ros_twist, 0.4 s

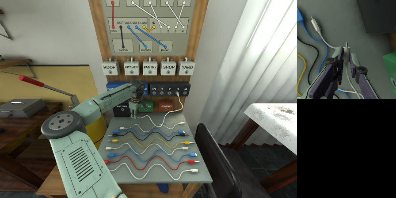R 788 101 91, 10 15 -98, 93 -35 4, 13. Base. Head 0 33. Camera 245 0 579, 84 0 -54, 0 -100 0

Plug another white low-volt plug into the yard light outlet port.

twist: {linear: {x: 0.006, y: -0.198, z: 0.173}, angular: {x: -0.12, y: -0.22, z: -0.83}}
gripper: {position: 0.000}
cmd_vel: {linear: {x: 0.000, y: 0.000}, angular: {z: 0.000}}
head: {pan: 0.00, tilt: 0.00}
